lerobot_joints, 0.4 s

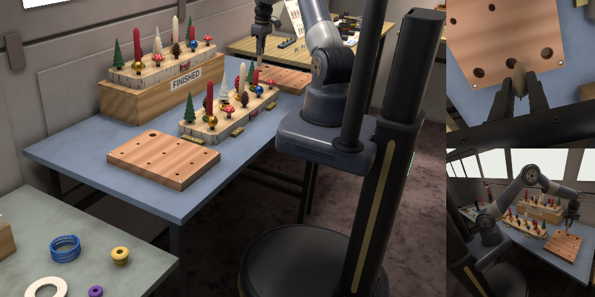R joints 43 55 54 0 70 -42, 493 -401 123, 0 0 -100, 1 100 0, 19. Torso joints 522. Base. Camera -281 1282 680, 42 -76 -49, -86 -50 4
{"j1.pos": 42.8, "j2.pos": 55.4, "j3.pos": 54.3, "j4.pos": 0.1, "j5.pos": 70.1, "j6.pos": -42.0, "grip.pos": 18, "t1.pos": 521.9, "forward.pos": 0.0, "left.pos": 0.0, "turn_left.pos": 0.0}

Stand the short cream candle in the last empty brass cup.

{"j1.pos": 36.2, "j2.pos": 43.6, "j3.pos": 68.0, "j4.pos": 0.1, "j5.pos": 68.3, "j6.pos": -35.3, "grip.pos": 0, "t1.pos": 521.9, "forward.pos": 0.0, "left.pos": -0.1, "turn_left.pos": 0.0}
